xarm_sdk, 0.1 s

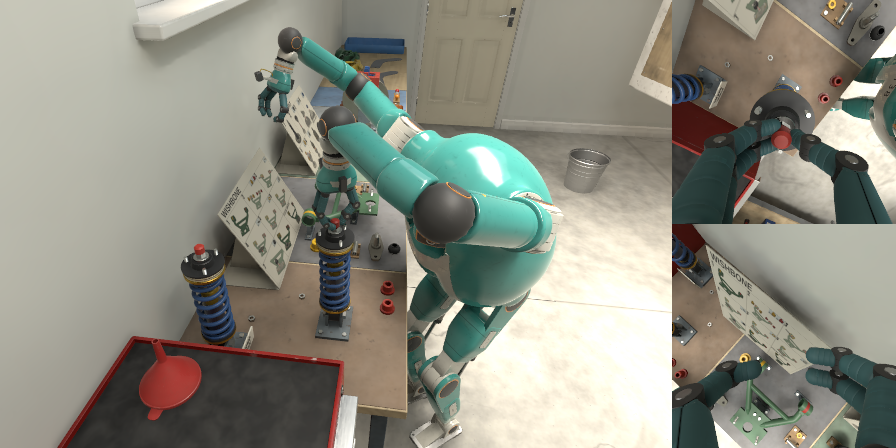R 380 -515 408, 37 6 -93, 17 -98 0, 42, tips 0 -30 129, 12 29 130, -12 29 130. L 398 -14 345, 1 -1 -100, -100 8 -1, 8, tips 0 13 144, 12 -12 145, -12 -13 145. Base. Camera 741 686 895, -36 -73 -58, -90 44 0
right.set_servo_cartesian([379.7, -514.6, 408.4, 180.0, -21.8, 10.1])
right.set_gripper_position(284)
right.move_thumb(0.0, -30.4, 129.4)
right.move_index(11.5, 28.9, 130.3)
right.move_middle(-11.5, 28.7, 130.2)
left.set_servo_cartesian([397.6, -13.6, 344.5, -179.6, -0.4, -94.5])
left.set_gripper_position(56)
left.move_thumb(0.0, 13.2, 143.7)
left.move_index(11.5, -11.7, 144.6)
left.move_middle(-11.5, -12.9, 144.9)
base.move(0.0, 0.0, 0.0)

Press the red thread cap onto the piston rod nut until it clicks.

right.set_servo_cartesian([381.0, -515.2, 408.2, 180.0, -21.7, 10.1])
right.set_gripper_position(286)
right.move_thumb(0.0, -31.0, 129.4)
right.move_index(11.5, 29.8, 129.5)
right.move_middle(-11.5, 29.6, 129.7)
left.set_servo_cartesian([398.0, -13.3, 334.4, -180.3, 0.0, -94.7])
left.set_gripper_position(0)
left.move_thumb(0.0, -13.3, 128.8)
left.move_index(11.5, 9.8, 134.5)
left.move_middle(-11.5, 10.3, 134.4)
base.move(0.2, -0.1, 0.0)
